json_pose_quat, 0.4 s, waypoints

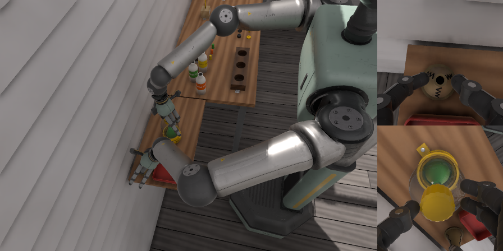R 620 50 163, -1 0 -100, -87 49 1, 48, tips 0 -33 145, 23 32 147, 0 32 146, -23 102 129. L 693 251 73, 58 3 -81, 6 -100 0, 25, tips 0 22 145, 23 -100 131, 0 -21 146, -23 -100 131. Base. Camera 301 589 1044, 20 -50 -84, -96 -26 -8
{"right": {"position": [0.620, 0.050, 0.163], "rotation": [0.004, 0.507, -0.862, -0.004], "gripper": 0.048, "thumb": [0.000, -0.033, 0.145], "index": [0.023, 0.032, 0.147], "middle": [0.000, 0.032, 0.146], "ring": [-0.023, 0.102, 0.129]}, "left": {"position": [0.693, 0.251, 0.073], "rotation": [0.009, -0.952, -0.028, -0.306], "gripper": 0.025, "thumb": [0.000, 0.022, 0.145], "index": [0.023, -0.100, 0.131], "middle": [0.000, -0.021, 0.146], "ring": [-0.023, -0.100, 0.131]}, "base": [0.000, 0.000, 0.000]}

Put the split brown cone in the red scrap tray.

{"right": {"position": [0.615, 0.049, 0.163], "rotation": [0.003, 0.820, -0.572, -0.006]}, "left": {"position": [0.694, 0.250, 0.073], "index": [0.023, -0.104, 0.128], "middle": [0.000, -0.021, 0.147], "ring": [-0.023, -0.104, 0.128]}}
